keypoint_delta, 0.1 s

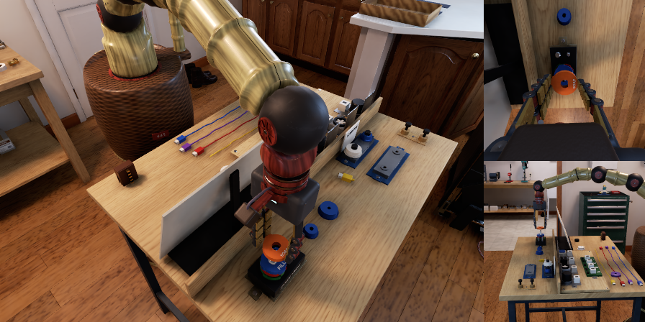R 59 484 294, 0 100 1, 75 1 -67, 52. Base. Camera 612, -1 68 73, 100 1 0

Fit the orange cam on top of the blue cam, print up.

R499508501508501492490501509 B500500500
